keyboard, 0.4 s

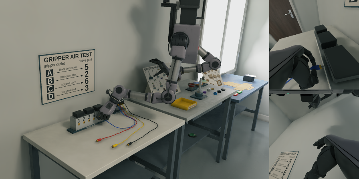R 167 441 1967, -92 17 -36, -24 -96 16, 96, tips 15 -12 123, 26 105 124, 5 106 125, -16 106 122, -40 102 103. L -182 703 1547, -25 94 23, 49 -8 87, 1, tips 14 -34 108, 22 -56 110, 5 -45 64, -12 -42 57, -28 -40 52. Base. Camera 746, 1 30 95, 100 -5 0

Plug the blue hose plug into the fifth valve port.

L> a6 w9 x1 thumb -1 -1 0 index 0 1 -1 middle 0 0 -2 ring 0 0 -1 little 0 0 -2
